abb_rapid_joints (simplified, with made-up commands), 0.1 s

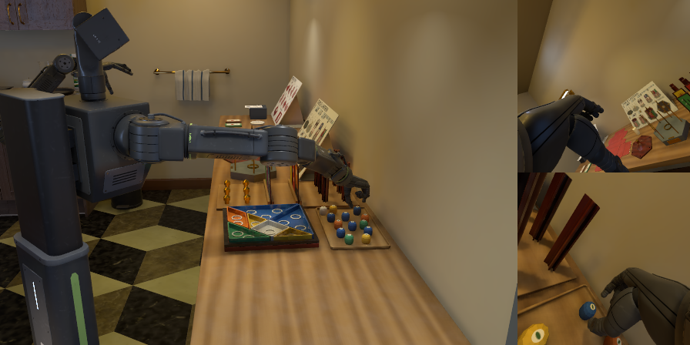R joints 85 43 -112 57 53 -34 68, 709 -406 50, 19 -7 -98, 91 -37 20, 23, tips 13 14 104, 13 64 105, 5 37 63, -9 34 55, -17 33 50. L joints 140 114 -97 119 107 -58 -11, 397 430 397, 61 -22 -76, -72 26 -64, 81, tips 13 10 103, 18 -89 104, 3 -90 105, -11 -90 102, -24 -88 86. Torso joints 684. Base. Camera -541 -1108 606, 70 64 -31, 67 -74 0
T_ROB_R: MoveAbsJ [85.4,43.0,-112.4,57.0,52.7,-33.6,68.2], v10, fine, tool0;
T_ROB_R: g_MoveTo 23.4;
T_ROB_R: Set_thumb [12.7,14.2,104.3];
T_ROB_R: Set_index [12.8,63.7,105.3];
T_ROB_R: Set_middle [5.3,36.6,62.8];
T_ROB_R: Set_ring [-8.6,33.9,55.2];
T_ROB_R: Set_little [-17.5,32.6,50.2];
T_ROB_L: MoveAbsJ [140.0,113.6,-96.9,118.7,106.8,-57.7,-10.7], v10, fine, tool0;
T_ROB_L: g_MoveTo 80.6;
T_ROB_L: Set_thumb [12.6,10.4,103.3];
T_ROB_L: Set_index [17.7,-89.1,104.2];
T_ROB_L: Set_middle [3.4,-89.6,105.2];
T_ROB_L: Set_ring [-10.5,-90.1,102.1];
T_ROB_L: Set_little [-23.7,-87.9,85.7];
Set_torso [684.5];
Set_base [0.0,0.0,0.0];

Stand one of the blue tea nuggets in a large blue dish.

T_ROB_R: MoveAbsJ [84.8,42.6,-112.4,56.3,52.0,-33.4,68.8], v30, fine, tool0;
T_ROB_R: g_MoveTo 23.2;
T_ROB_R: Set_thumb [12.8,14.0,104.3];
T_ROB_R: Set_index [12.8,63.6,105.3];
T_ROB_R: Set_middle [5.2,36.0,62.6];
T_ROB_R: Set_ring [-8.7,33.9,55.1];
T_ROB_R: Set_little [-17.1,32.6,50.3];
Set_base [0.0,-0.1,0.0];
